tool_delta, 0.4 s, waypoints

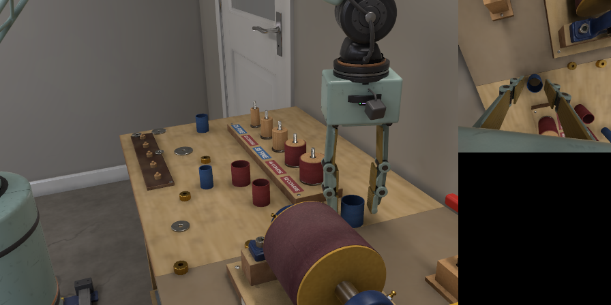R 205 448 759, 0 100 0, -100 0 5, 59. Base. Camera 1300, -3 41 91, 100 6 0

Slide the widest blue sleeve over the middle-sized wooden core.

R499500499500500500481 B500500500
